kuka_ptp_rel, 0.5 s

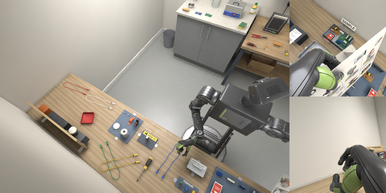R joints -14 10 -27 124 -83 -49 114, 447 -166 174, 94 7 -34, 30 -66 69, 13, tips 17 27 106, 18 67 107, 6 43 74, -10 40 66, -21 39 60. L joints 3 95 29 87 -80 93 -105, 411 505 403, 23 -66 -71, -49 -71 50, 0, tips 19 -43 121, 24 -57 123, 6 -53 122, -10 -44 57, -22 -42 51. Torso joints 441. Base. Camera 754 -179 1364, -40 -34 -85, -58 82 -5

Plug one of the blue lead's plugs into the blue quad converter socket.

R: PTP_REL {A1 24.88, A2 -4.52, A3 3.18, A4 -14.79, A5 27.01, A6 -37.32, A7 -11.19}
L: PTP_REL {A1 0.13, A2 -0.28, A3 0.00, A4 0.15, A5 -0.24, A6 0.10, A7 0.03}
SET_torso({t1 1.1})
